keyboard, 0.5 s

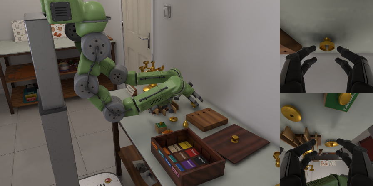R 73 620 1162, -34 74 58, -86 0 -50, 54, tips 18 -35 146, 18 35 147, -18 34 146, -18 -35 147. L 333 670 1331, 63 74 23, -35 0 94, 54, tips 18 35 147, 18 -35 147, -18 -35 147, -18 34 147. Base. Camera 1495, -1 42 91, 100 2 0

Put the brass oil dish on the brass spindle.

R> x4 thumb 0 2 0 index 0 -3 0 middle 0 -2 0 ring 0 3 0 L> f6 w1 x4 thumb 0 -3 0 index 0 2 0 middle 0 2 0 ring 0 -3 0
